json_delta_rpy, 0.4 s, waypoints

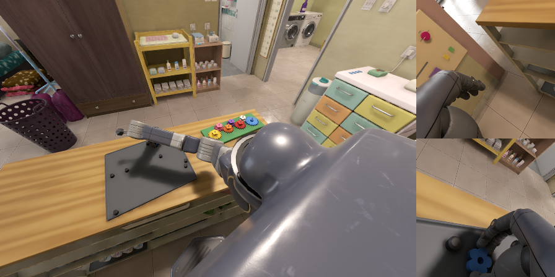R 642 -256 822, 0 0 -100, 65 -76 0, 31, tips 14 21 125, 24 67 126, 7 66 125, -10 40 66, -22 39 59. L 331 411 875, 0 0 -100, -87 -50 0, 96, tips 15 12 123, 21 -106 124, 4 -106 125, -13 -107 122, -28 -104 102. Base. Head -50 48. Camera 83 -59 1421, 43 -51 -74, -76 -65 0

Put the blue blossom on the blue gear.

{"right": {"position": {"x": 0.1, "y": -1.0, "z": -2.5}, "rotation": {"roll": -0.2, "pitch": 0.0, "yaw": -0.1}, "grip": 0.14, "thumb": {"thumb_x": 2.0, "thumb_y": 18.1, "thumb_z": -4.0}, "index": {"index_x": -1.0, "index_y": -6.7, "index_z": -1.8}, "middle": {"middle_x": -0.6, "middle_y": -6.7, "middle_z": -2.1}, "ring": {"ring_x": 0.0, "ring_y": 0.0, "ring_z": -4.3}, "little": {"little_x": 1.3, "little_y": 1.0, "little_z": -4.2}}, "left": {"position": {"x": 0.3, "y": 0.0, "z": 0.0}}, "base": {"forward": 0.0, "left": 0.1, "turn_left": 0.0}}
